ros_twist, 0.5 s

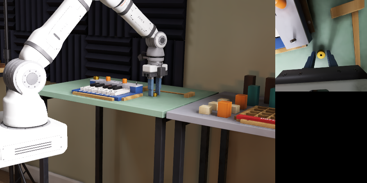R 634 -28 795, -1 0 -100, 100 9 -1, 34. Base. Camera -552 -1255 1119, 65 73 -18, 75 -66 3

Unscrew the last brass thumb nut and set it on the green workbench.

twist: {linear: {x: -0.004, y: 0.013, z: 0.078}, angular: {x: 0.00, y: 0.00, z: -0.19}}
gripper: {position: 0.034}
cmd_vel: {linear: {x: 0.000, y: 0.000}, angular: {z: 0.000}}
